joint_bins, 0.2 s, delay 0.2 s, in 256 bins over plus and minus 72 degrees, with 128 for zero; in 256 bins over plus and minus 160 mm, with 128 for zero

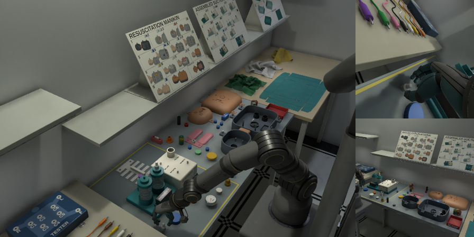R joints -68 32 -31 115 12 3 14, 433 288 38, 0 0 -100, 94 35 0, 29, tips 12 19 104, 20 61 105, 5 60 105. Torso joints 516. Base. Camera -68 885 1018, 49 -68 -55, -81 -58 0

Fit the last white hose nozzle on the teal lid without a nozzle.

128 128 128 128 128 128 128 55 128 129 128 128 126 128 128 125 128 128 128 128 128
